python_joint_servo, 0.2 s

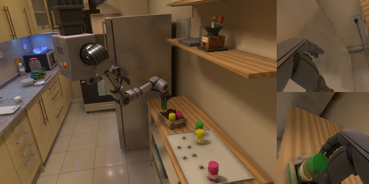R joints 20 -4 83 16 -71 -32, 581 -181 1011, 0 1 -100, 85 52 0, 41, tips 15 18 124, 23 74 125, 5 73 125, -12 43 56, -28 40 51. L joints 21 19 73 22 -58 -7, 592 425 1005, 0 0 -100, -100 0 0, 96, tips 15 12 123, 26 -105 124, 5 -106 125, -16 -106 122, -40 -102 103. Torso joints 675. Base. Camera -394 -1203 1699, 54 75 -38, 80 -60 -6
right.servo_j([0.355, -0.074, 1.440, 0.274, -1.241, -0.555])
right.gripper.move(0.041)
right.move_thumb(0.015, 0.018, 0.124)
right.move_index(0.023, 0.074, 0.125)
right.move_middle(0.005, 0.073, 0.125)
right.move_ring(-0.012, 0.043, 0.056)
right.move_little(-0.028, 0.040, 0.051)
left.servo_j([0.372, 0.339, 1.270, 0.386, -1.015, -0.116])
left.gripper.move(0.096)
left.move_thumb(0.015, 0.012, 0.123)
left.move_index(0.026, -0.105, 0.124)
left.move_middle(0.005, -0.106, 0.125)
left.move_ring(-0.016, -0.106, 0.122)
left.move_little(-0.040, -0.102, 0.103)
torso.move(0.675)
base.move(0.000, 0.000, 0.000)

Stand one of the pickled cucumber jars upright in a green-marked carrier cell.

right.servo_j([0.352, -0.070, 1.364, 0.286, -1.164, -0.580])
right.gripper.move(0.026)
right.move_thumb(0.020, 0.057, 0.110)
right.move_index(0.021, 0.053, 0.120)
right.move_middle(0.005, 0.053, 0.117)
right.move_little(-0.027, 0.040, 0.051)
left.servo_j([0.373, 0.339, 1.269, 0.387, -1.015, -0.117])
